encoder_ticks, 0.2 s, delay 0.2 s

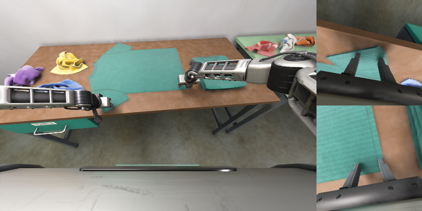R joints 76 26 -111 68 -116 43 -125, 591 -167 823, 42 4 -91, 9 -100 0, 46. L joints 79 59 -124 107 -144 45 -95, 434 300 819, 42 4 -91, -9 100 0, 46. Torso joints 481. Base. Head 0 58. Camera 109 0 1339, 53 0 -85, 0 -100 0
2908,2346,782,2824,728,2533,625,46,2949,2720,642,3268,407,2557,964,46,481,0,0,2048,2048,2707

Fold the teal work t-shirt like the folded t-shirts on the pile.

2901,2341,781,2813,727,2528,623,46,2937,2712,644,3256,401,2550,970,46,481,0,0,2048,2046,2706
